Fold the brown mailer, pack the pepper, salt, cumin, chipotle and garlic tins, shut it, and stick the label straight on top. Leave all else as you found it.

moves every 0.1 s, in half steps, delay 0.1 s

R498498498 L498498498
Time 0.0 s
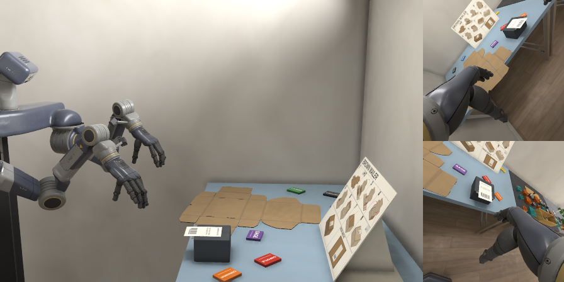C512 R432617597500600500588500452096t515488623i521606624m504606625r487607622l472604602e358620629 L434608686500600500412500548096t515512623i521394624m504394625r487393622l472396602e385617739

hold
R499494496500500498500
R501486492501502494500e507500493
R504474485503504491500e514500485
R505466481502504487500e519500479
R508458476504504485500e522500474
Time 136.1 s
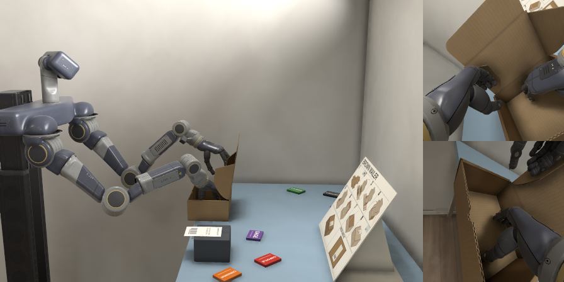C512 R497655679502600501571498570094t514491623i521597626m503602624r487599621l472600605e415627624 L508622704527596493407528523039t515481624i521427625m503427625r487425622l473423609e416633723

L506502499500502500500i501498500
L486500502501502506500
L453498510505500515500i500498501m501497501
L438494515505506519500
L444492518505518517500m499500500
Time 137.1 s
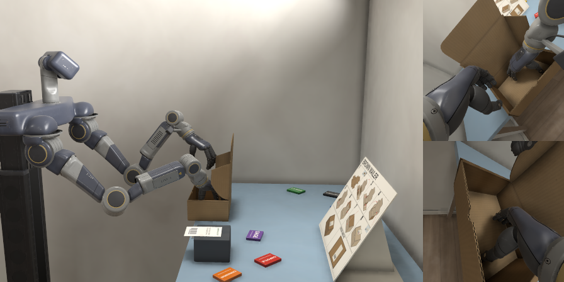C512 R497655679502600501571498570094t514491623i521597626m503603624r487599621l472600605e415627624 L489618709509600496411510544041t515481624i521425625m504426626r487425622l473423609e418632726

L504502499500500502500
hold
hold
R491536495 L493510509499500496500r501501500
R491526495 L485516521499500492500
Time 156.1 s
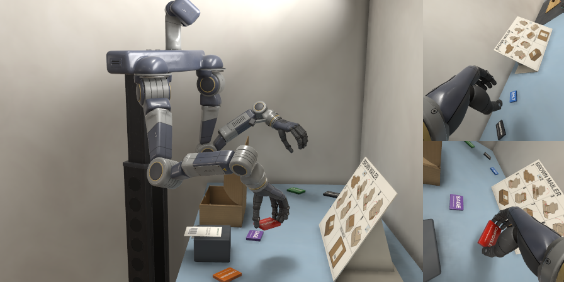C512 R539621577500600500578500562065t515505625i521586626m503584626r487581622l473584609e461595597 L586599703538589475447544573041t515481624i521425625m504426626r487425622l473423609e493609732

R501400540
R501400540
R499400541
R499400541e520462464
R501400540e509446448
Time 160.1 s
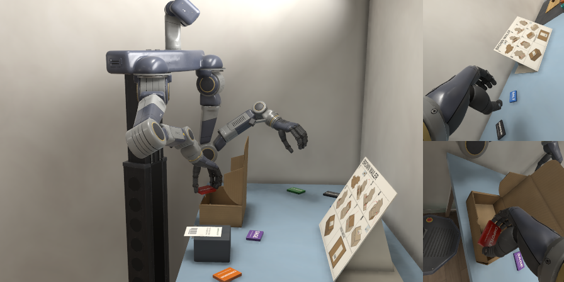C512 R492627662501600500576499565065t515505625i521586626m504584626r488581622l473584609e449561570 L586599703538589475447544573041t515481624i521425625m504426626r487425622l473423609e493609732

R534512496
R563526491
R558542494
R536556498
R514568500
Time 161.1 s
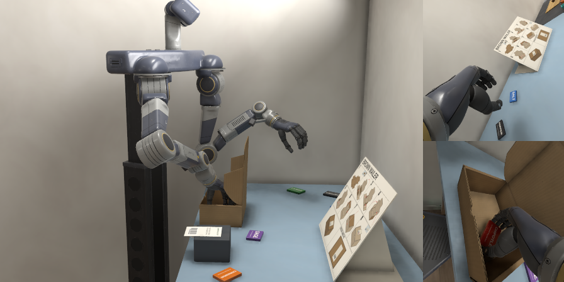C512 R505651660500600500576500565065t515505625i521586626m504584626r488581622l473584609e455572576 L586599704539589475447544573041t515481624i521425625m504426626r487425622l473423609e493609732

R498514500t500505500i500499500m500496499r500499500
Rt500499500i500501500m500501500r500501500l500501500
Rt500498500i500503500m500502500r500502500l500503500
Rt500497500i500504500m500503500r500504500l500504500
Rt500497500i500505500m500504500r500504500l500504500
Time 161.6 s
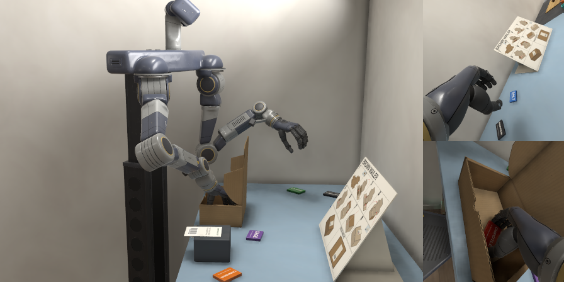C512 R505654660501600500576500565070t515502625i521588626m504586626r488583622l473586609e454573577 L586599704538589475447544573041t515481624i521425625m504426626r487425622l473423609e493609732

Rt500494500i500507500m500512500r500514500l500511497
Rt500496500
Ri500504499m500506499
hold
hold
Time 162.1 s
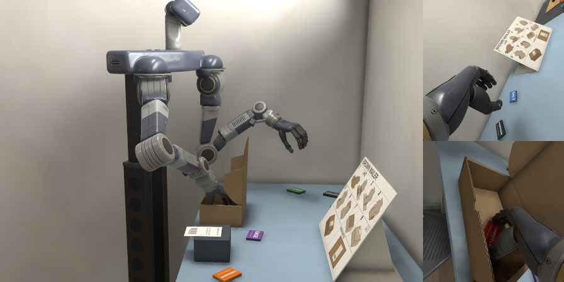C512 R505654660500600500576500565085t515496625i521596626m504597625r488598622l473598606e455573577 L586599704538589475447544573041t515481624i521425625m504426626r487425622l473423609e493609732

hold
R498472500 L500510512499486504500t500503500i500498500m500497499r500497500l500497500
R498442500 L504520526497470509500t500504500i500496500m500495499r500495500l500496500
R496420501 L503524530496464511500t500505500i500495500m500495500r500495500l500496500
R492408501498500502500e526446477 L503524530496464511500t500504500r500496500l500497500
R470412505492504512500e540452485 L505524528498466511500t500504500i500496500m500496500r500496500l500496500
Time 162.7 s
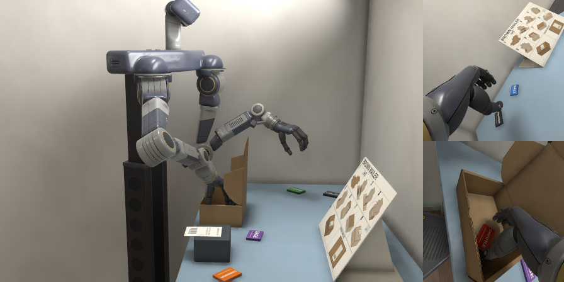C512 R504640660500600500576500565086t515496625i521597625m504597625r488598622l473598606e458564572 L587603709537591481430541559050t515485624i521421625m504421625r487421622l473419609e486609734

R448422507485508519500 L505524530498466511500t500504500i500496500r500496500l500496500
R436428507480508524500 L505524530498464513500t500505500i500495500m500495500r500495500
R430432504480508526500 L505524530498464513500l500497500
R433444489480508526500 L505524530498466511500t500505500i500496500m500495500r500496500
R442460467480506526500 L505524530498466511500t500503500m500497500l500497500
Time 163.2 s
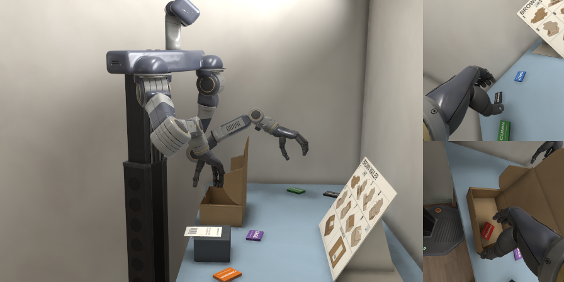C512 R489620660481597486578523558086t515496625i521597625m504597625r488598622l473598606e470561574 L589611717531594490411533531062t515491624i521415625m504415625r487414622l473413609e482608736

R453480439480504526500 L505524530498464511500t500505500i500495500m500495500r500495500l500497500
R463496417482502525500 L505524530496464511500t500503500i500497500m500497500r500497500l500496499
R466502408482502525500 L505524528496464511500t500503500i500497500m500497500r501497500l500497499
R470504408484504523500 L505524528498464511500
R489500411490506512500 L505524530498466511500r500499500
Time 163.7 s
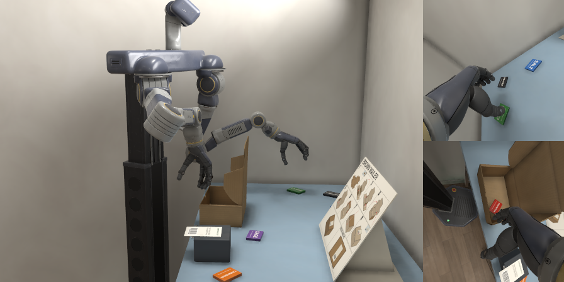C512 R477616640458586471571551549086t515496625i521597625m504597625r488598622l473598606e456543566 L590618725523597497403523499072t515497624i521410625m504409625r488409622l473408608e484608736

R511494411498508500500 L505524532498466511500
R534490413505510491500 L505524532498464513500
R546488413507512485500e401440517 L505524530498464513500
R552486412509512482500 L507524529498466511500
R552486414511512482500 L507526531496466511500
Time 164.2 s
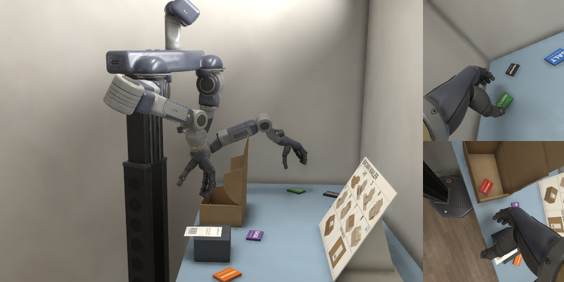C512 R484614615460589477577547543086t515496625i521597625m504597625r488598622l473598606e429526568 L592625733513599501407512466073t515497624i521409625m504409625r487409622l473407608e490609734

R555488419511514480500 L505526532496466511500
R560492427510514478500 L505526532498466511500
R566498438510514474500e481534505 L505526532498464513500
R574504447509514470500e492544501 L505522530498466511500
R577506454509514468500e496552501 L503514520499480506500
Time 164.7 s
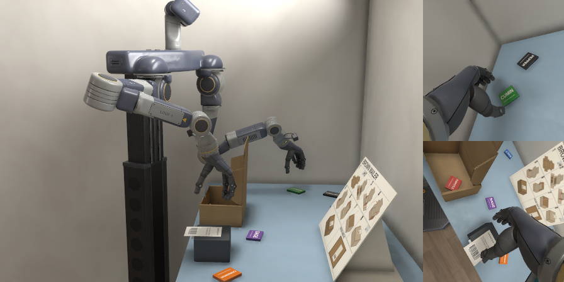C512 R501612595477597491590524536086t515496625i521597625m504597625r488598622l473598606e419532571 L593632741502600500422502437073t515497624i521409625m504409625r487409622l473407608e499610731

R578506456509514468500e500558500
R577506454509514468500e506562501
R578506456509514468500e513564502
R578506456509514470500
R572508459509514472500
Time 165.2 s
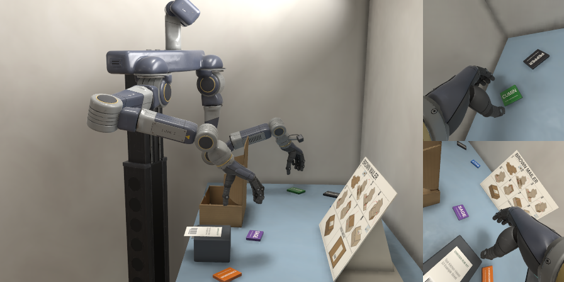C512 R524614583506600501597494524086t515496625i521597625m504597625r488598622l473598606e422549571 L594633743500600500426500433073t515497624i521409625m504409625r487409622l473407608e500610731

R545504476505510481500
R513500494
hold
hold
hold
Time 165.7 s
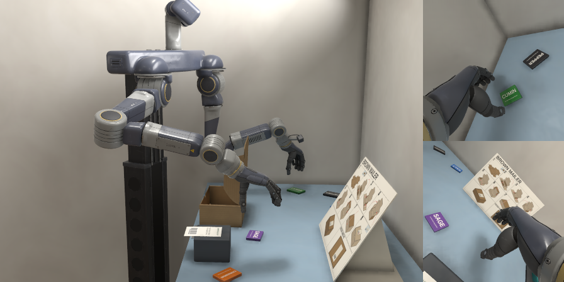C512 R533615578517598503597482518086t515496625i521597625m504597625r488598622l473598606e423555572 L594633742500600500426500433073t515497624i521409625m504409625r487409622l473407608e500610731

hold
L504526499t500496500i500503500m500501500r500502500l500501501
L508554499500502500500t501492500i500505500m501502500
L506564499t500499500i500501500r500501500
L506562499t500501500i500501500m500503500r500502500l500502501
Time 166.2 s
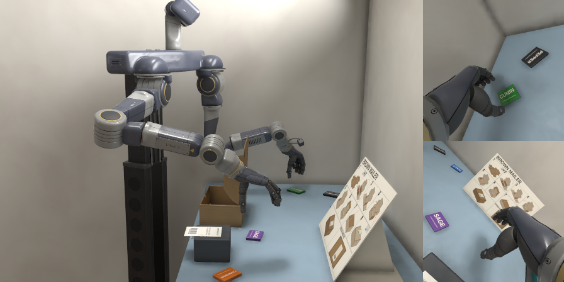C512 R533615578517598503597482518086t515496625i521597625m504597625r488598622l473598606e423554572 L595641742500600500425500434066t515492624i521413625m504410625r487410622l473408608e498610731

L504554499t500502500
L502544502500502500500
L500536502
L498530502
L498516502
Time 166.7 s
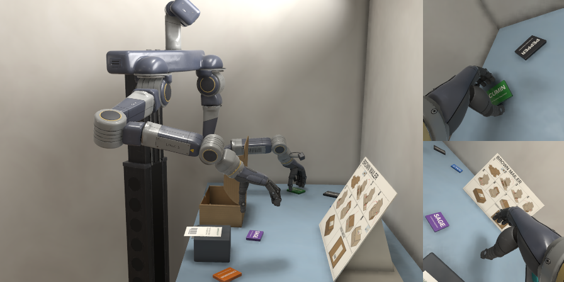C512 R533615578517598503597483518086t515496625i521597625m504597625r488598622l473598606e423554572 L596654742500600500425500434067t515494624i521413625m504412625r487412622l473410609e497610732

hold
L498500502
Lt500495500i500506500m500505500r500505500l500504500
hold
Lt500495500i500506500m500505500r500505500l499504500
L498500500t500495500i500505500m500505500r500505500l499504500
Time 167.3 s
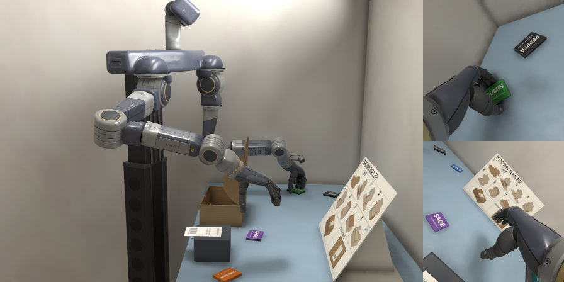C512 R533615578517598503597483518086t515496625i521597625m504597625r488598622l473598606e423554572 L596655742500600500425500434058t515490624i521418625m504417625r487416622l473414609e497610732

Li500505500m500505500r500505500l500505500
Lt500496500i500505500m500505500r500505500l500505500
Lt500496500i500505500m500505500r500505500l500504500
Lt500496500i500501500m500505500r500505500l500505500
Lt500501500i500499500m500505500r500505500l500505500
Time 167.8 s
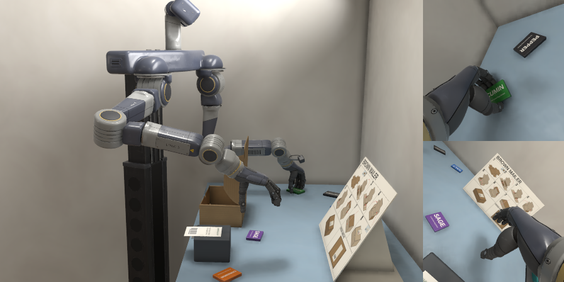C512 R533615578517598503597482518086t515496625i521597625m504597625r488598622l473598606e423554572 L596655742500600500425500434048t515487624i521424625m504424625r487424622l473422609e497610732

Lt500492500i500504500m500501500r500504500l500504500
Lt501483498i500508499m500502499r500502499
Lt501475495i500511498m500503498r500503499
Lm500504498
Li500513498m501507499l500503500
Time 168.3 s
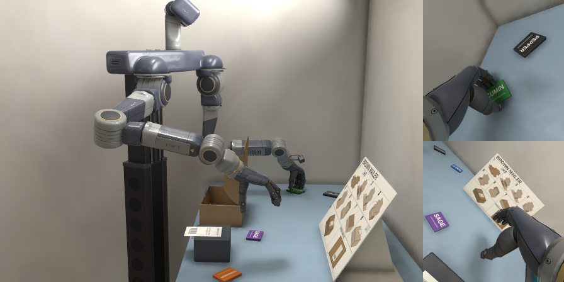C512 R533615578517598503597482518086t515496625i521597625m504597625r488598622l473598606e423554572 L596655742500600500425500434045t516484624i521424625m504424625r487426622l473426609e497610732

Lt500478496
hold
hold
L498478502
L498454502
L500428502
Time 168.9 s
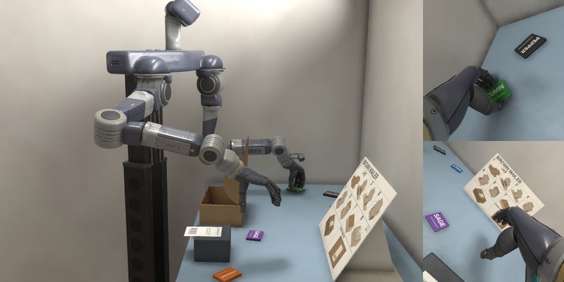C512 R533615578517598503597483518086t515496625i521597625m504597625r488598622l473598606e423554572 L596650742500600500425500434045t516484624i521425626m504425626r487426622l473429609e497610732

L492416501
L457432497
L418460494
L399474493t499477495m500507498r501503500
L397478491
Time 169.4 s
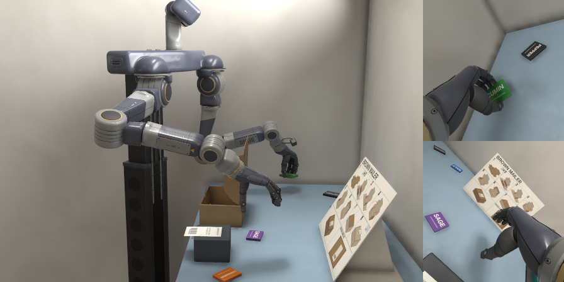C512 R533615578517598503597483518086t515496625i521597625m504597625r488598622l473598606e423554572 L581635741500600500425501434045t516484624i521425626m504425626r487426622l473429609e487609735

L399478491
L399478493
L399478493
L406478494
L440486496
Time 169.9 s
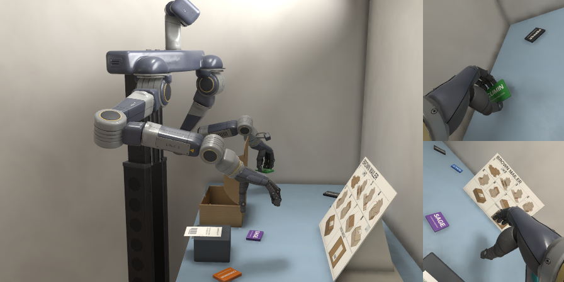C512 R533615578517598503597483518086t515496625i521597625m504597625r488598622l473598606e423554572 L554629738500600500425501434045t515484624i521425626m504425626r488426622l473429609e462598747

hold
hold
hold
hold
hold
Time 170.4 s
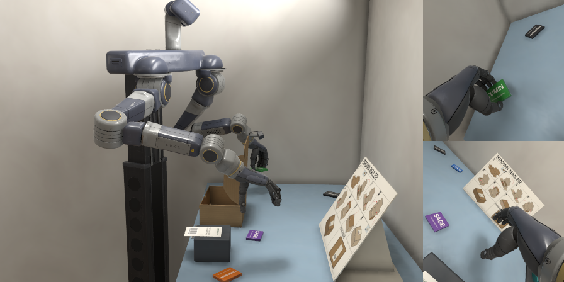C512 R533615578517598503597483518086t515496625i521597625m504597625r488598622l473598606e423555572 L552628738500600500425500434045t515484624i521425626m504425626r488426622l473429609e460597748

hold
L497500505
hold
hold
hold
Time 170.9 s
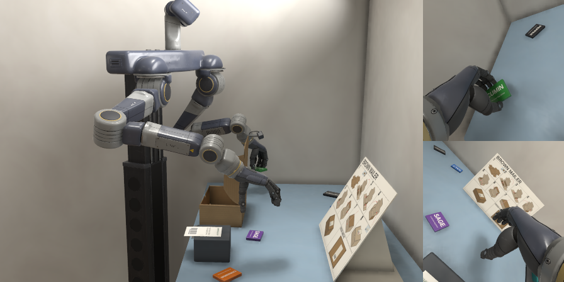C512 R533615578517598503597483518086t515496625i521597625m504597625r488598622l473598606e423554572 L552628738500600500425500434045t515484624i521425626m504425626r488426622l473429609e460597748

hold
B497499500
B488497500
Lt501477496 B475493501
B462490503
B452487504
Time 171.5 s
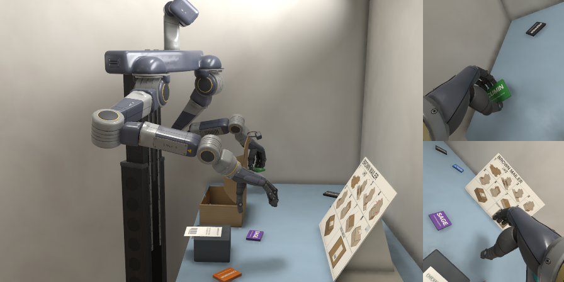C512 R527616580517599503597483518086t515496625i521597625m504597625r488598622l473598606e413554575 L546629740499600500425500434045t515484624i521425626m504425626r488426622l473429609e449596751

B445485503
B442484503
B442484504
B446485504
B453488503
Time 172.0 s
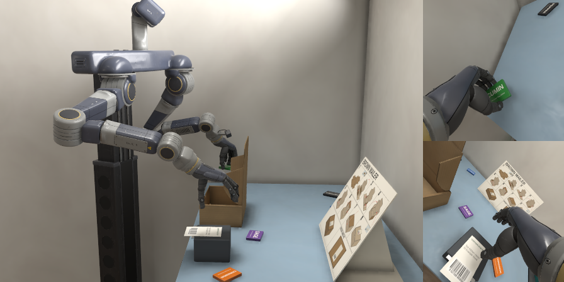C512 R496615588517598503596482520086t515496625i521597625m504597625r488598622l473598606e385555582 L513628749500600500426500433045t515484624i521425626m504425626r488426622l473429609e418597758

B463490502
L504502501 B475493502
B488497501
hold
hold
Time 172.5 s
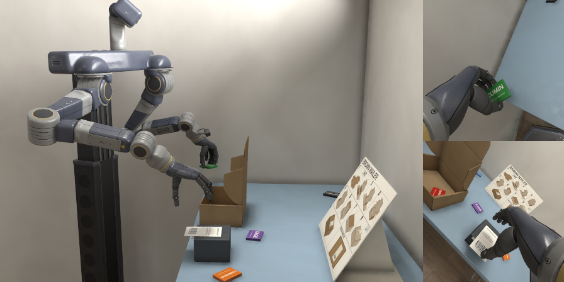C512 R481615593518598503596482520086t515496625i521597625m504597625r488598622l473598606e373555584 L497628753501600500426500433045t515484624i521425626m504425626r488426622l473429609e406597761

hold
hold
hold
hold
hold
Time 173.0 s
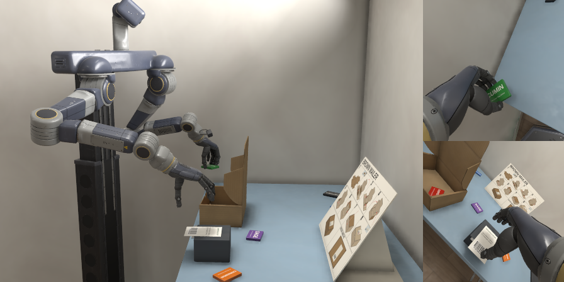C512 R483615592517598504596482520086t515496625i521597625m504597625r488598622l473598606e373554584 L498628753500600500426500433045t515484624i521425626m504425626r488426622l473429609e406596761

hold
hold
L501498457500514500500
L497496413500526500500
L496496397500532500500
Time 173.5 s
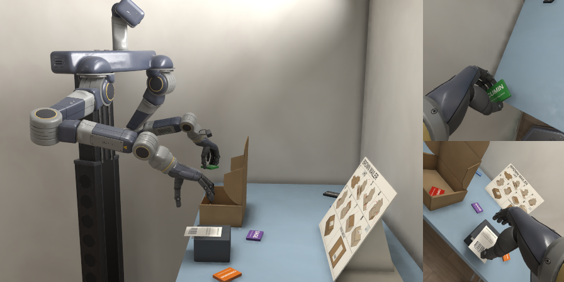C512 R483615592517598504596483520086t515496625i521597625m504597625r488598622l473598606e373555584 L498628746500600500422500438045t515484624i521425626m504425626r488426622l473429609e409598763

L498498397498532500500
L501498398498532500500
L501496398500532500500
L499498399500532500500
L497498399498532500500t502477495i499513497m500508497
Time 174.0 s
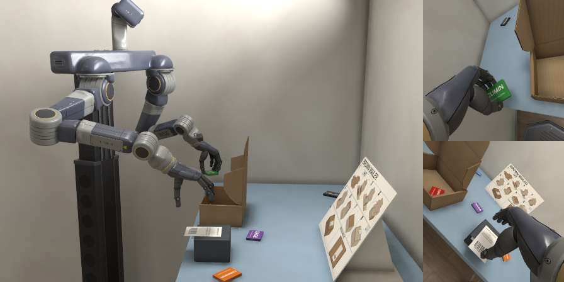C512 R483615592517598504596483520086t515496625i521597625m504597625r488598622l473598606e373554584 L498627718500600501407501464045t515484624i521425626m504425626r488426622l473429609e424605761

L497496399498532500500
L499496399498532500500
L499496399498532500500
L500496407498530500500
L498498443498518500500
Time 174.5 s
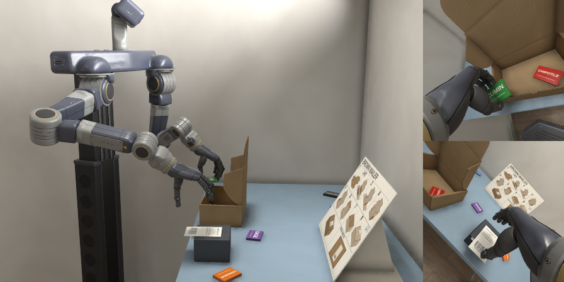C512 R483615592517598504596482520086t515496625i521597625m504597625r488598622l473598606e373554584 L498627689500600500400500494045t517485624i521425625m504425625r488427622l473429609e443609751

L499498482
L498498502
hold
Lt499477495m500507498
hold
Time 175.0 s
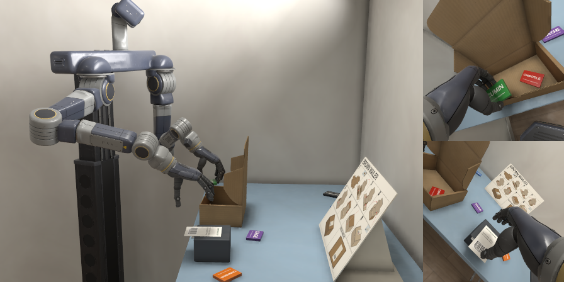C512 R483615592517598504596482520086t515496625i521597625m504597625r488598622l473598606e373554584 L498626684500600500400500499045t517485624i521425625m504425625r488427622l473429609e444609750

L518508499
L552518495
L564534495
L546552498
L522564500
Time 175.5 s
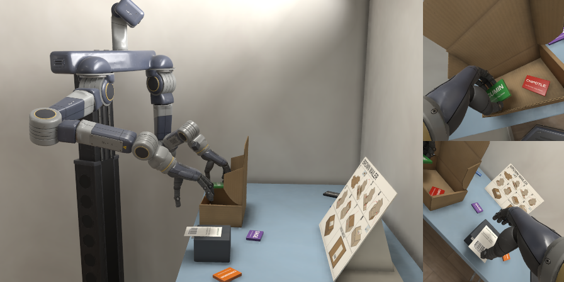C512 R483615592517598504596483520086t515496625i521597625m504597625r488598622l473598606e373554584 L508632683500600500400500498045t516485624i521425625m504425625r488427622l473429609e446610748

L509570503
L503568504
L500560502
L500546502
L500534502
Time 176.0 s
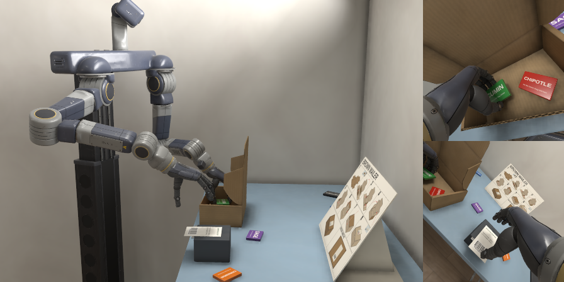C512 R483615592517598504596482520086t515496625i521597625m504597625r488598622l473598606e373554584 L510650683500600500400500498045t516485624i521425625m504425625r488427622l473429609e443609750

L498522502t499488498i500506499m500504499r500501500
Lt500499500i500501500m500501500r500501500
Lt500501500i500498500m500498500r500499500l500498500
Lt500502500i500497500m500497500r500497500l500497500
Lt500503500i500496500m500496500r500496500l500495500
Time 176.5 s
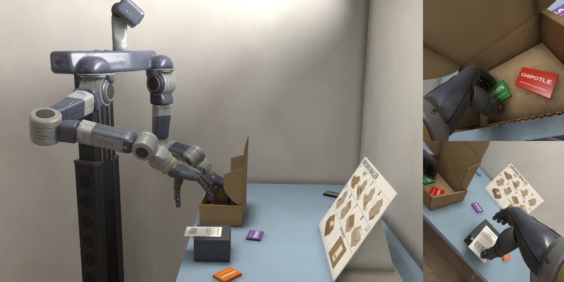C512 R483615592517598504596482520086t515496625i521597625m504597625r488598622l473598606e373554584 L510654683500600500400500498049t516487624i521424625m504424625r488426622l473428609e442609751

Lt500506500i500493500m500492500r500489500l500488500
Lt500507500i500491500m500491500r500488500l500486500
Lt499504500
hold
Ll500498500
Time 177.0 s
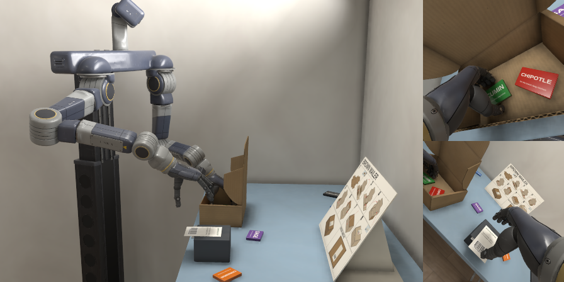C512 R483615592517598504596482520086t515496625i521597625m504597625r488598622l473598606e373554584 L510654683500600500400500498066t515494624i521413625m504413625r488412622l473412609e442609751

hold
hold
L501472504
L501442504
L500422502
L494414501
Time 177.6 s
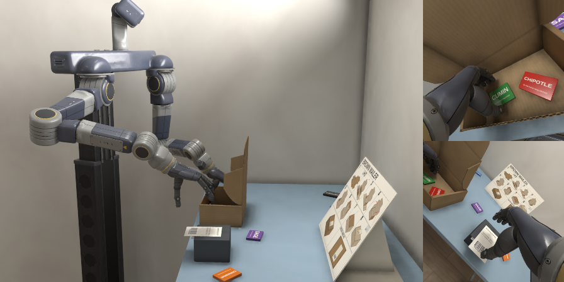C512 R483615592517598504596482520086t515496625i521597625m504597625r488598622l473598606e373554584 L510643683500600499400500498066t515494624i521413625m504413625r488412622l473410609e444610749

L479420506
L459434509
L435452513
L426466521
L461470554503500504500
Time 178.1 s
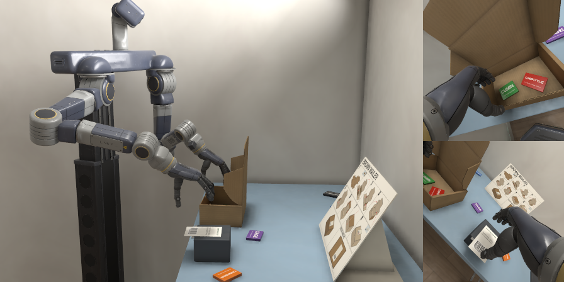C512 R483615592517598504596482520086t515496625i521597625m504597625r488598622l473598606e373554584 L498627685500600499400500498066t515494624i521413625m504413625r488412622l473410609e443609751

L504472584503500508500
L528472601503500508500
L532472602503500508500
L530472600505500507500
L530470600505500505500
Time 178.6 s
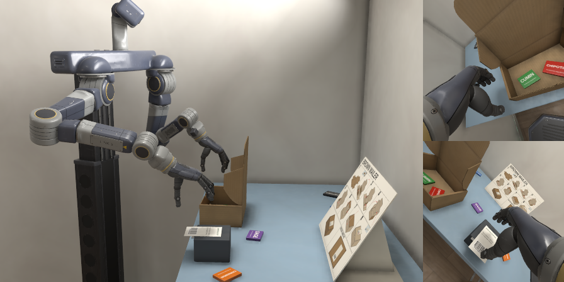C512 R483615592517598504596483520086t515496625i521597625m504597625r488598622l473598606e373554584 L503619710494600503400494498066t515494624i521413625m504413625r488412622l473411609e432608755

L528470601503500506500
L528470601503500506500
L530472600505500505500
L526474593505500505500
L516484558
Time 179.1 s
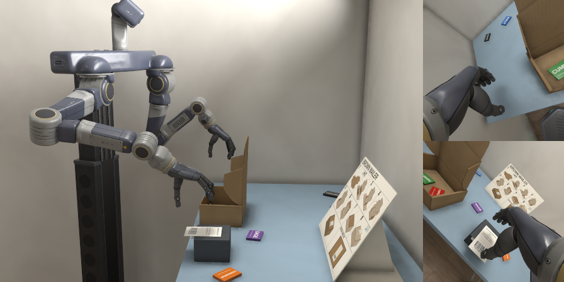C512 R483615592517598504596482520086t515496625i521597625m504597625r488598622l473598606e373555584 L510611737488599506401488498066t515494624i521413625m504413625r488412622l473411609e435609748

L504494522502502502500
hold
L498500500500500500500
hold
hold
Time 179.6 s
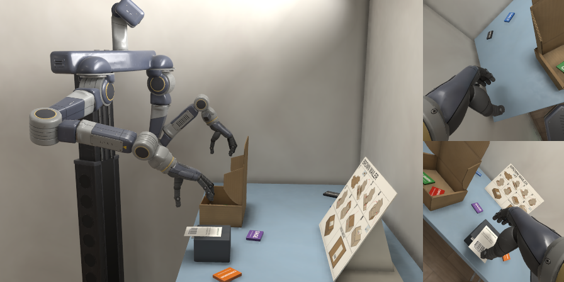C512 R483615592517598504596482520086t515496625i521597625m504597625r488598622l473598606e373554584 L511611739487599506401487499066t515494624i521413625m504413625r488412622l473411609e437609747

B506501500
B516504500
B528507499
B537509499
B545510499
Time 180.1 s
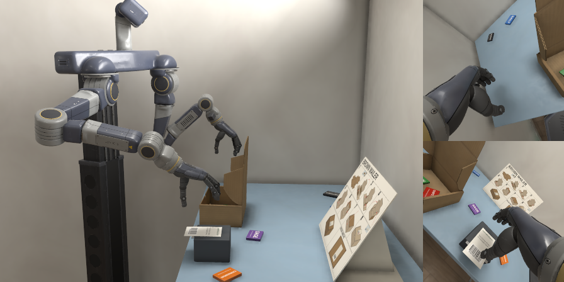C512 R492615590518598503596482520086t515496625i521597625m504597625r488598622l473598606e384555582 L521610737488599506401488499066t515494624i521413625m504413625r488412622l473411609e448609745

B551511500
B553512499
B552512499
B550512499
B545511499
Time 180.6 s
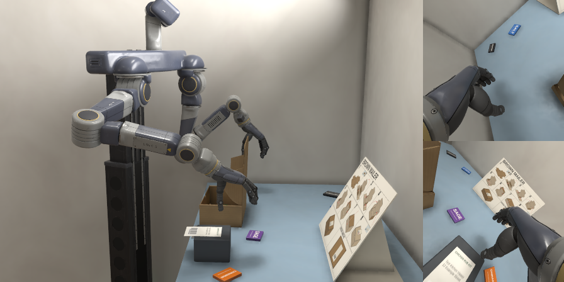C512 R521616581517598504596483520086t515496625i521597625m504597625r488598622l473598606e411554574 L550611728487599507401487499066t515494624i521413625m504413625r488412622l473411609e476609737

B537509499
B528506500
B517504500
hold
hold
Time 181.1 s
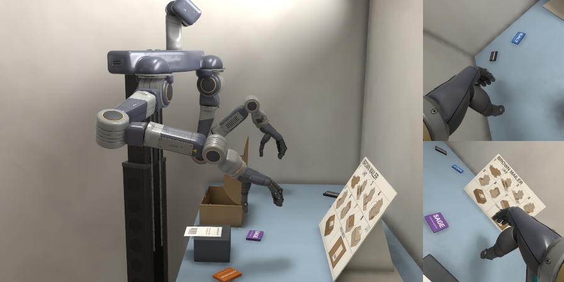C512 R534616578517599504597483519086t515496625i521597625m504597625r488598622l473598606e424554571 L564611725487599507401487499066t515494624i521413625m504413625r488412622l473411609e488609734

hold
hold
hold
L506502499
hold
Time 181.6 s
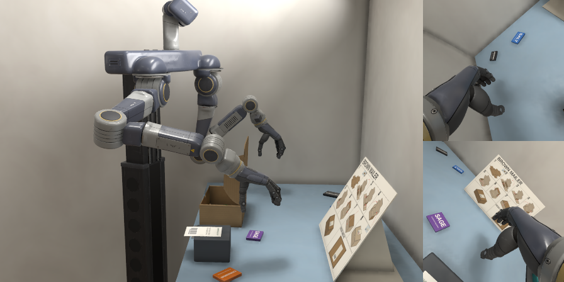C512 R534615578517598504597483520086t515496625i521597625m504597625r488598622l473598606e424555571 L563611725487599507401487499066t515494624i521413625m504413625r488412622l473411609e489609734

hold
hold
hold
L508540501500486498500t500502500i500497500m500497500r500498500l500497499
L520582501499470496500t500504500i500496500m500495500r500496500l500496499
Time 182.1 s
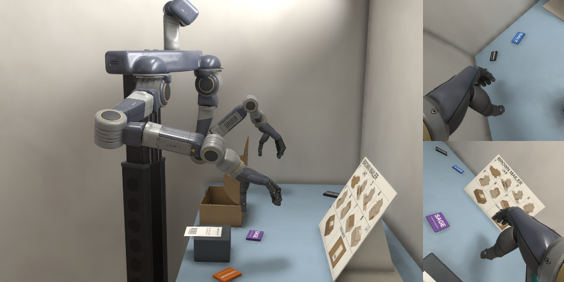C512 R533615578517598503597482519086t515496625i521597625m504597625r488598622l473598606e424554571 L563614725488599506401488495067t515494624i521412625m504412625r488411622l473410609e486609734

L526592500499464494500
L533582500501464492500
L547558504501466492500
L566530509499466492500
L583506512499466494500
